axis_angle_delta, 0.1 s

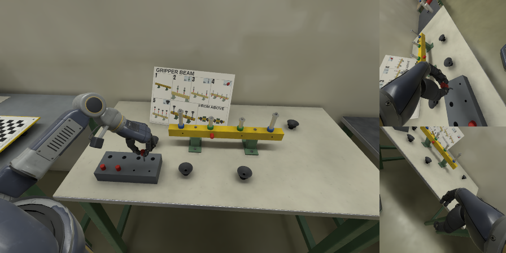R 420 -380 193, 0 0 -100, 76 65 0, 52, tips 15 13 125, 24 80 126, 6 80 125, -10 40 66, -21 39 60. L 446 369 149, 9 10 -99, -53 85 4, 8, tips 14 -35 124, 24 -55 126, 6 -61 125, -10 -43 56, -22 -42 51. Base. Head 24 39. Camera 110 35 625, 71 32 -63, 41 -91 0

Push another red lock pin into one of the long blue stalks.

right position: 0.0 0.0 0.0; rotation: -0.17 -0.37 0.91 0.1; gripper: 5.2; thumb: 0.0 0.0 0.0; index: 0.0 -0.1 0.0; middle: 0.0 0.0 0.0; ring: 0.0 0.0 0.0; little: 0.0 0.0 0.0
left position: 2.5 -4.6 -0.3; rotation: 0.64 -0.64 -0.43 9.4; gripper: 0.0; thumb: 0.3 -1.7 -0.6; index: -0.2 1.0 -0.4; middle: 0.0 0.8 -0.4; ring: 0.0 0.0 0.0; little: 0.0 0.0 0.0
base: 0.0 0.0 0.0
